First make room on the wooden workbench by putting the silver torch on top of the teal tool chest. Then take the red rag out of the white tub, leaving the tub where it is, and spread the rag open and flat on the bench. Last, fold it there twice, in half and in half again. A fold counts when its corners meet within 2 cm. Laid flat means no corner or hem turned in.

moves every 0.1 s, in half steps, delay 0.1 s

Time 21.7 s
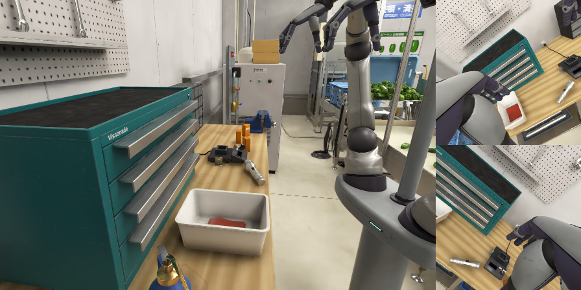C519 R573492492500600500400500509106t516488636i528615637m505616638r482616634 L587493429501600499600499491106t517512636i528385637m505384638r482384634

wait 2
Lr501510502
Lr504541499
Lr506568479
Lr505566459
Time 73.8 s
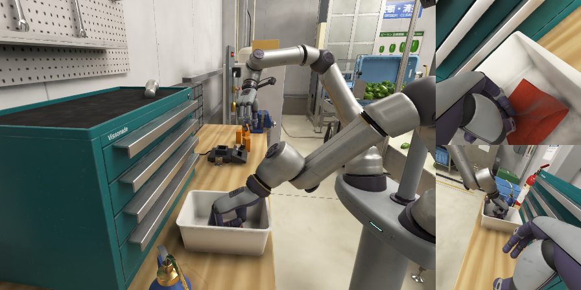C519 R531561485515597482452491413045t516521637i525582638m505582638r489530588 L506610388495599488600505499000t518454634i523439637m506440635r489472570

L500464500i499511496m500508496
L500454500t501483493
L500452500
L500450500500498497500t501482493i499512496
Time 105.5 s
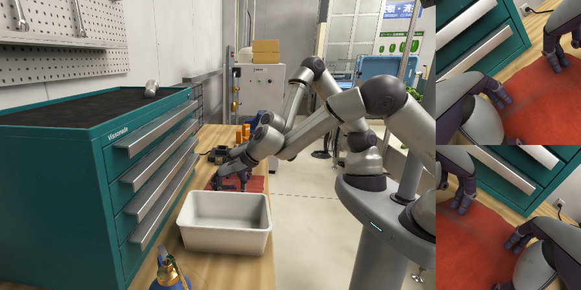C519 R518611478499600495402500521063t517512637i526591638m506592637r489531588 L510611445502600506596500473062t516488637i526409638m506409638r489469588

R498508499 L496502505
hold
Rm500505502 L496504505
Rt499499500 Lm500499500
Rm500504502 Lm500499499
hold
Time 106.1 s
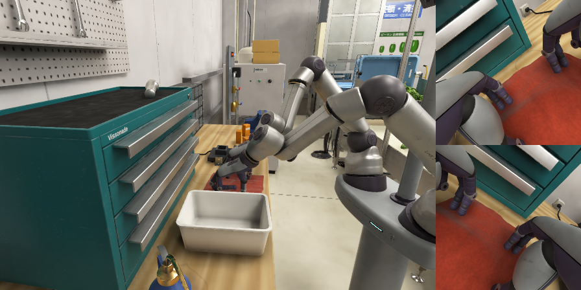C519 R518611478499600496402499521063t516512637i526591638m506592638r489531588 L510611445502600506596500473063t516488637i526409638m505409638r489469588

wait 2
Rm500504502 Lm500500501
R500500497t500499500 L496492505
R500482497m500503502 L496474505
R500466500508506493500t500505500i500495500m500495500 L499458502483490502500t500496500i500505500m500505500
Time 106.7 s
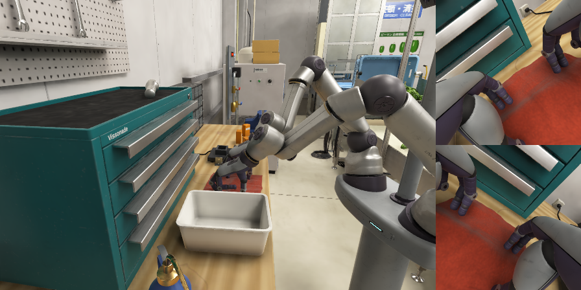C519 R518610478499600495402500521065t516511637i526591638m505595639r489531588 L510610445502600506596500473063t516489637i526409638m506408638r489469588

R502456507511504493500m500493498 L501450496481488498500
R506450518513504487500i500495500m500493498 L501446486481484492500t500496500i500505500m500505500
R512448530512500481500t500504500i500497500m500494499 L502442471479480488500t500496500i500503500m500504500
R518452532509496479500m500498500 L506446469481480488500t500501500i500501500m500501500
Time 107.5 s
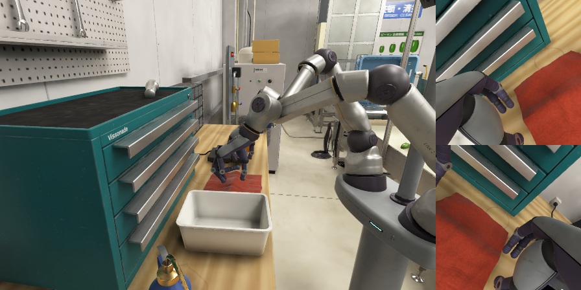C519 R523593486516599500403516518046t517520637i525582638m505584637r489530588 L512592437513599492598487489045t517479637i525418638m505418638r489469588

hold
Ri500501500
R493510499502500504500 L498510503502504504500t500501500
R485526496500498513500 L494528511505508509500
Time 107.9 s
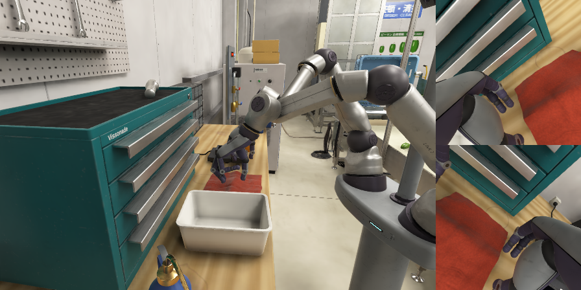C519 R522594486515599501403514518049t517519637i525584638m505584638r489530588 L512593438511599493599488488048t517481637i525416638m505417638r489469588

R481538492499496517500 L492542514509510512500
R482542491498496519500 L493546515510512513500
R486542492497496513500 L496546512509510512500
R494538495497498508500 L498540509507506508500
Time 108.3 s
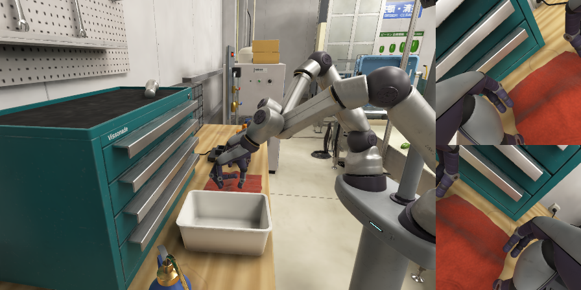C519 R518603484503600501401503515049t517519637i525584638m505584638r489530588 L510602441502600498598497480048t517481637i525416638m505417638r489469588

R496532499 L499536504505504504500
R498532499 L500534500
R500524500 L500526500
R500510500
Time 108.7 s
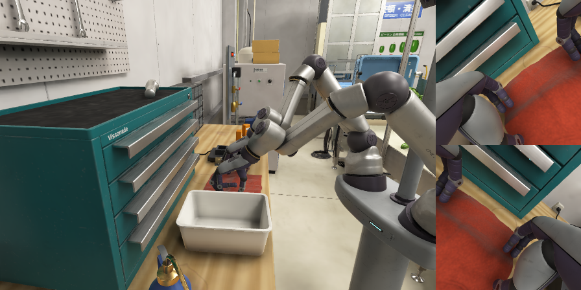C519 R518609484501600500401501515049t517519637i525584638m505584638r489530588 L510609442500600500598499478048t517481637i525416638m505417638r489469588

L500502500
hold
hold
R500502500 L500502500
R500506500 L500506500
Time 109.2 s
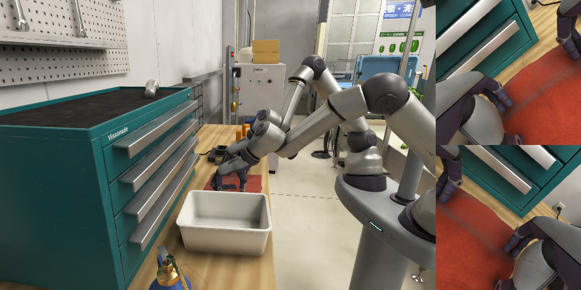C519 R518609484501600500401501515049t517519637i525584638m505584638r489530588 L510610442500600500598500479048t517481637i525416638m505417638r489469588

R500510500 L500508500
R500510500 L500510500
R500510500 L500510500
R502510501 L500510500
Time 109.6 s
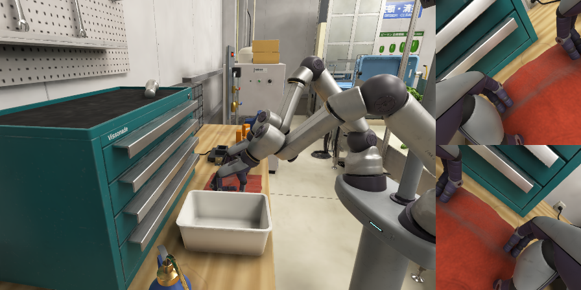C519 R517611484501600500401501515048t517519637i525583638m505584637r489530588 L510612442500600500598500479048t517481637i525416638m506417637r489469588

R502512501
hold
L498508499
Rm500501501 Lm500499500
Lm500499501
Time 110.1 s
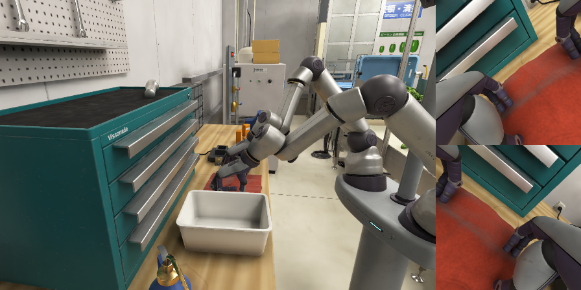C519 R517611484500600500401500515048t517519637i525583638m506583637r489530588 L510612442500600500598500479048t516481636i525416638m505417637r489469588

Rt500501500 Lt500500501
Ri500502500 L498508499500500497500
hold
L500510500
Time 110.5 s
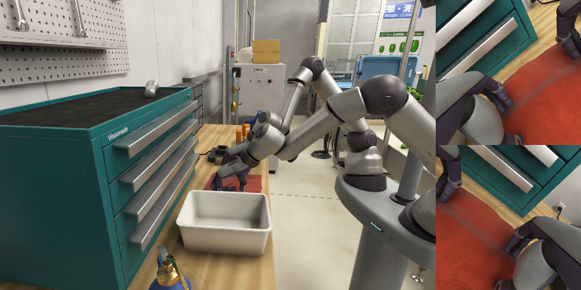C519 R517611484500600500401500515048t517519637i525583638m505583637r489530588 L510612442501600500598499479048t517481637i525416638m505417638r489469588

Rt499501501m500502502 Lm500498501
hold
Rt499502501
hold
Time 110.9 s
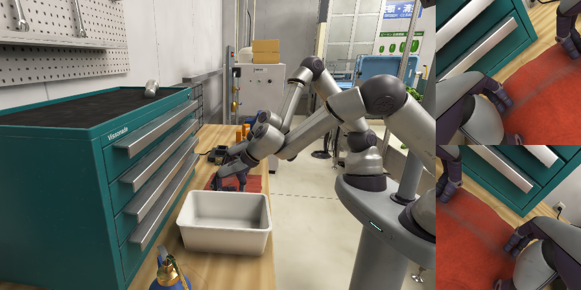C519 R517611484501600500401500515049t517519637i526585638m505583638r489530588 L510612442501600500598499479048t517481637i525416638m506417638r489469588

Rt499501500i500499500
R502512501t500507499i500496500m500495500 Lt500494499i500504500m500504500
R502510501t500508499i500495500 Lm500505500
Ri500496500m500495500 Li500504500
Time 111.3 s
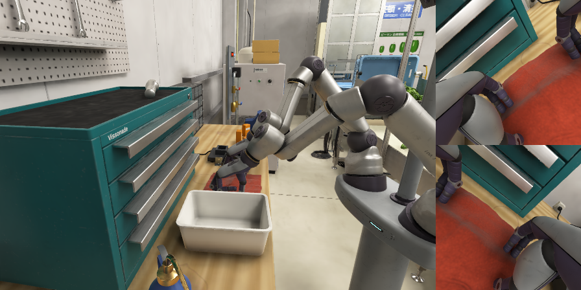C519 R517611484501600500401501515041t517524637i525581638m505580638r489530588 L510612442501600500598499478041t516477637i525419638m506420637r489469588

R503508500t500505500i500496500m500495500 Lt500496500i500504500m500504500
Rt500504500i500496500m500495500 Li500504500m500504500
Rt500504500i500496500m500496500 Lt500497500i500504500
R500510500500500500500t500505500i500496500m500496500 Lt500497500i500504500m500504500
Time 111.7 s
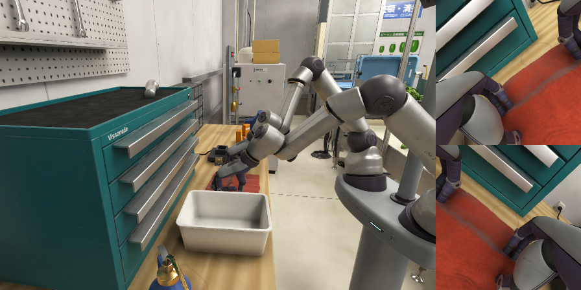C519 R517611484501600500401501515032t517527637i525577638m505574637r489530588 L510612442501600500598499479034t516474637i525423638m505424637r489469588

Rt500505500i500496500m500496500 Lt500496500i500504500
Rt500505500i500496501m500496501 L500510500i500504500m500503501
R501508498t500505499i500496500m500496500 Lt500496500i500504500m500503501
Rt500505500i500495500m500496500 Lt500496500i500504500m500504500
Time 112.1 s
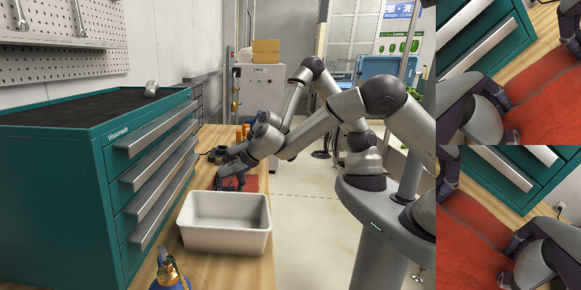C519 R517611484501600500401501515021t516533637i524571638m506569638r489530588 L510612442501600500598499478026t516471637i524429638m505429637r489469588

Rt500504500i499494500m500495500 L501512498t501496500i500504500m500504500
Rt500504500 Lt501496500i500504500m500504500
Rt500505500i500495500m500496500 L501510498t501496500i500504500m500503501
Rt500505500i499494500m500496500 Lt500496500i500504500m500503501
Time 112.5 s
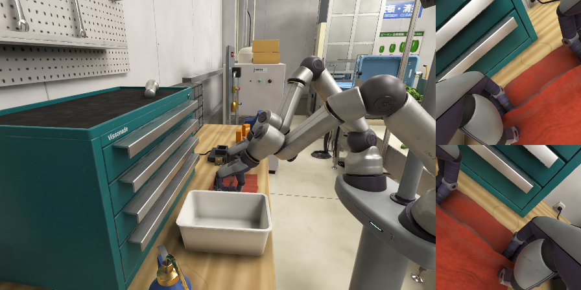C519 R517611484501600500401501515010t516537637i524565638m505563637r489530588 L510612442501600500598499478016t516467637i524434637m505434637r489469588

Rt500505500i499494500m500496500 Lt500496500i500503500m500504500
R502510501t501505500i499494500m500496500 Lt500496500i500504500m500504500
Rt501505500i499494500m500496500 Lt500496500m500504500
Rt501501500i499494499m500495500 Lt501496500i500503500m500503501
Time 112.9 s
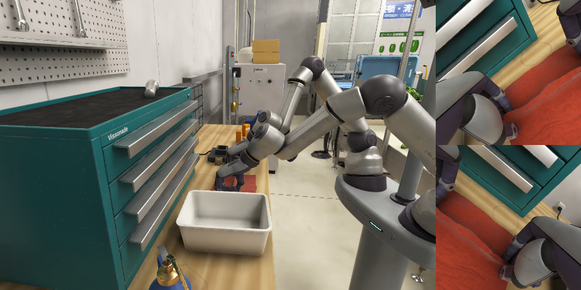C519 R517611484500600500401500515002t516540637i523559639m505560638r489530588 L510612442501600500598499478008t516463637i523438637m505439637r489469588

R503510500i500498499m500494500 Lt501496500i500503500m500503501
R503508500m500494499 Lt501495500i500503501m500504501
Rt501510497i500495498m500497498 Lt501494500i500504501m500504501
Rt502520494i499489497m500494496r500499496 L500510500t500499500i500505500m500499500
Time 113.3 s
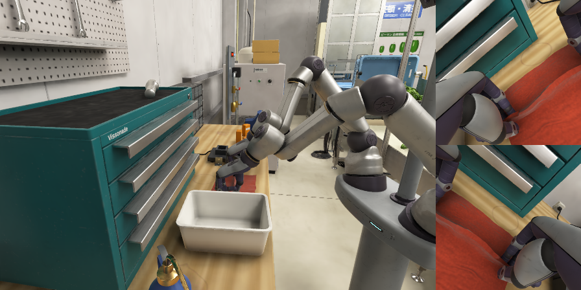C519 R517611484501600500401501515002t516539638i523558638m506556638r489530588 L510612442501600500598499478003t516461638i523441638m505443638r489469588

R501510498t503529489i499484494m500489493r500498495 Lt501495499i500503499m500502499
Rt504531487i499484493m500488492r500499495 Lt502484495i499507497m500507497r500501498
Ri499484493m500487492r500499495 Lt503475491i499512495m500512495r500502495
R502508501r500499495 L500508500t504469487i499516493m500514492
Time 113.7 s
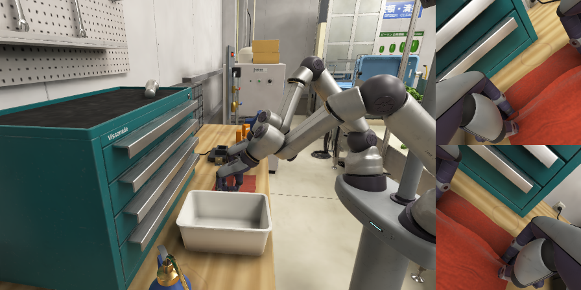C519 R517611484501600500401501515000t516540638i523557638m505557638r489529583 L510612442501600500598499479000t516460638i523443638m505444638r489470587

Rr500499495 Lr500501495
Rr500499495 L501510498t504470488m500513493r500501495
Rr500499495 Lr500501495
Rr500500495 Lr500501495
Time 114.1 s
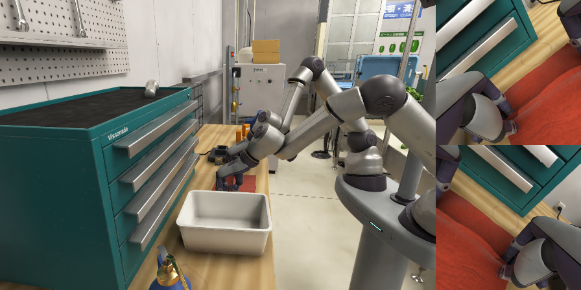C519 R517611484501600500401501515000t516540638i523557638m506557638r489527575 L510612442501600500598499478000t516460637i523443638m505445638r489472579

Rr500500496 Lr500501495
Rr500501497 Lr500501495
R500496500 L498498499r500500495
R500476500500500497500 L498478499498500496500
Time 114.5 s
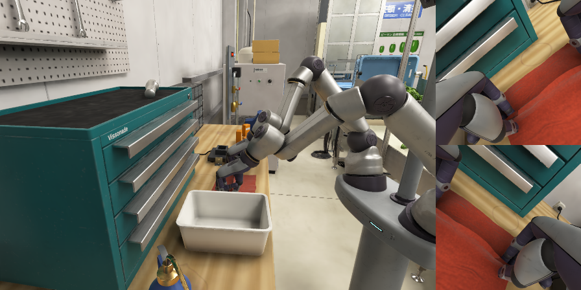C519 R517611484501600500401501515000t516540638i523557638m506557638r489528571 L510611442502600500598498479000t516460637i523443638m506444638r489473573

R498456499501500496500 L498456499498500496500r500499497
R500448500501500496500 L500448500498500496500
R500446500499498494500 L502446501499500494500
R500448500 L503448502499500494500
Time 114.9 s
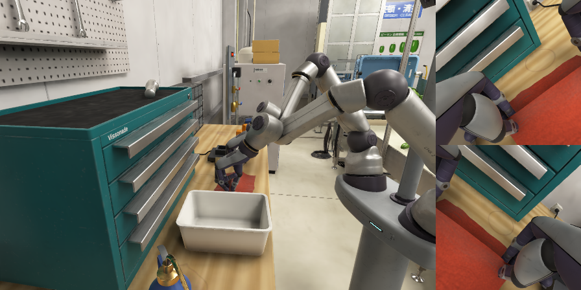C519 R518600484505600500401505515000t516540638i523557638m506557638r489528571 L510601441505600499598495479000t516460637i523443638m506444638r489472570

R507448498499500494500 L508448499498498493500
R516452495 L516452495498498493500
R529454489499500494500 L529454492498498493500
R543460488499500492500 L543460488498496493500
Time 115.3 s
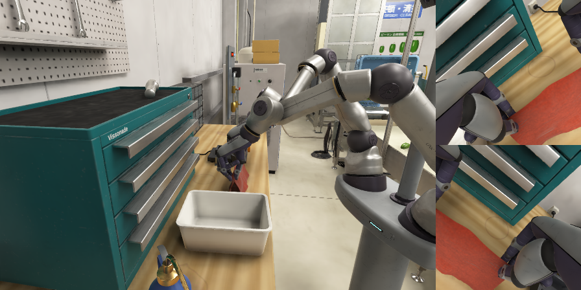C519 R521589483508600499401509515000t516540638i523557638m506557638r489528571 L514590441510600498597490480000t516460637i523443638m505444638r489472570

R552466485499500492500 L554466486498496493500
R558472484501500493500 L559470486498496493500
R561476484501500493500 L561476484499496494500
R564480484499500492500 L564480484499496494500
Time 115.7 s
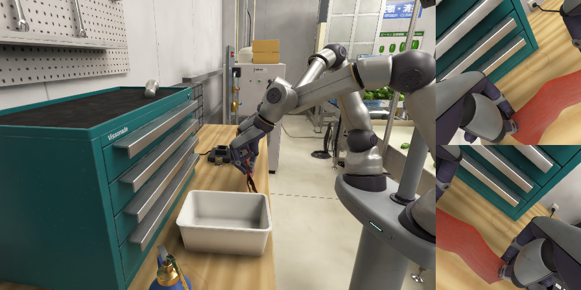C519 R534583479514599498402514515000t516540638i523557638m505557638r489528571 L527584437514599497598486483000t516459637i523443638m506444638r489472570

R561488484 L561486484499496494500
R555498487499500494500 L557494486499498494500
R549510490 L550506491
R545518492 L546518493500500497500
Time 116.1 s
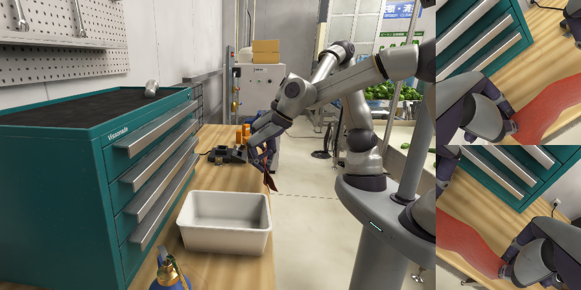C519 R547582477517598498403517515000t516540638i523557638m506557638r489528571 L539582434517599497597483485000t516459637i523443638m505444638r489472570

R531526493 L535526494
R510534497500500497500 L514534498500500497500
R489538501498500496500 L492538501499500494500
R475534506498500496500m500487493 L478534503
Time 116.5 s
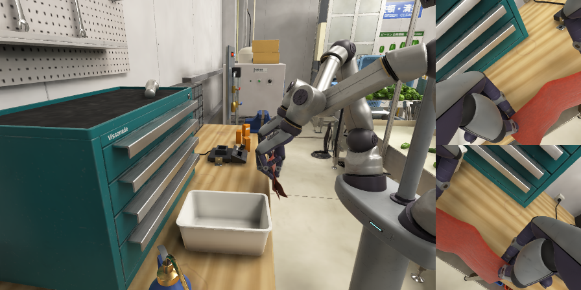C519 R550588476518598498403518515000t516540638i523557638m505557638r489528571 L544588434519598497597481485000t516459637i523443638m505444638r489472570

R468530505499500494500 L469530504500500497500
R465528506499500494500 L466528504499500494500
R462528506498500493500 L464528505498500493500
R462528506497500490500 L462528506499498492500
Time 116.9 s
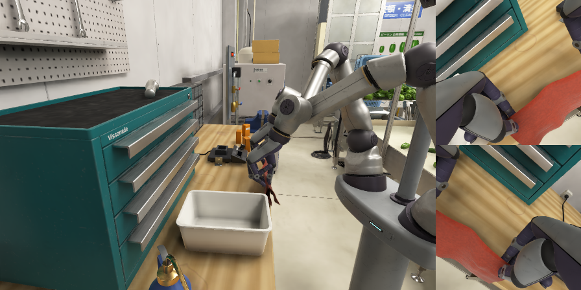C519 R543594477523597497404523515000t516540638i523556638m506557638r489528571 L537595435523597496596477485000t516459637i523443638m505444638r489472570

R458528508500500487500 L458530505499498489500
R455528508498500486500 L455532506497500485500
R454528507498500483500 L454530507497500485500
R453528509498500483500 L454530507497500485500
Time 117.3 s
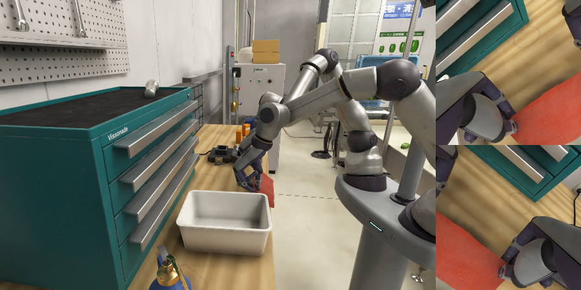C519 R533601479535594495407535514000t516540638i523556638m506557638r489528571 L527602436534594495593466486000t516459637i523443638m506444638r489472570

R454526507498500483500 L455526506497500485500
R457522507498500483500 L457524507498500486500
R457520507498500483500 L458520508499500489500
R457516507498500483500 L459516506497500490500
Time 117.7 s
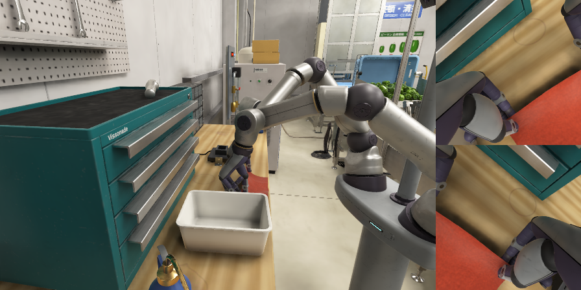C519 R524606480547588493413547513000t516540638i523556638m506556638r489528571 L518607438544590493589456487000t516459637i523443638m505444638r489472570

R459514506498500483500 L459512504498500493500m500514492
R464512505498500486500 L461512505499500494500
R474508505499500489500 L471510505499500494500
R488504503
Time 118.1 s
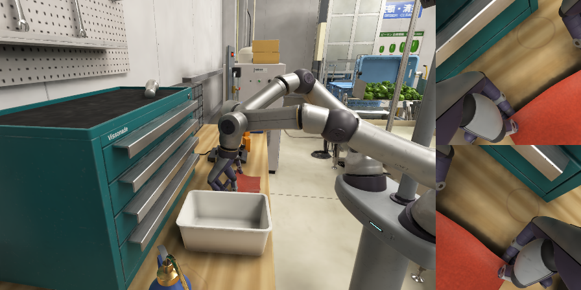C519 R517609481556582492419557512000t516539638i523556638m506556638r489528571 L510610439549587492586451487000t516459637i523443638m506444638r489472570

hold
hold
hold
hold
Rt503529489i499487495m500489494r500500501 Lt503473489i499513494m500512493r500500501
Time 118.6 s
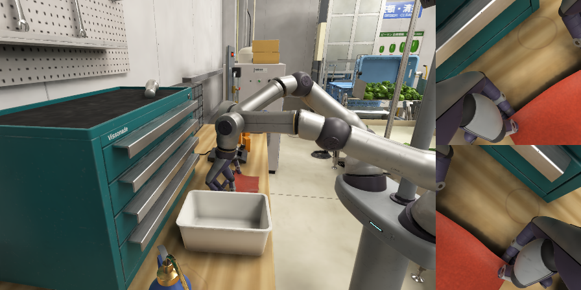C519 R516609481557582492419557512000t516539638i523556638m506556638r489528571 L510610439549587492586451487000t516459637i523443638m506444638r489472570

Rt502515494i500497498m500499497r500500507 Lt502486494i500503497m500502496r500500507
Rt501499498i501511500m500511500r500501510 Lt501503499i501490500m500489499r500498512
Rt500491499i501515499m500515500r500502510 Lt501511500i501485501m500485500r500497512
Rt500488500i501515499m500514501r500502510 Lt500513501i501486500m500486501r500497510
Rt500491501i501507500m500507501r500502508 Lt500508500i501494499m500493500r500499507
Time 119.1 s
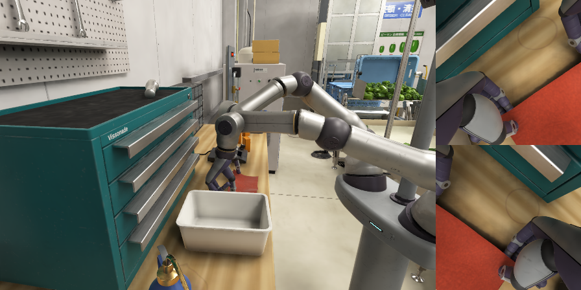C519 R516609481557582492419557512017t516536636i524568638m506569637r489529582 L510610439549587492586451487017t517465637i524431639m505431638r489470583

Rt500497500m500502500r500501505 Lt500502500
Li500498500
R497492500500500503500 L497492500500500503500m500501500
R492474501501500511500 L492474501501500511500
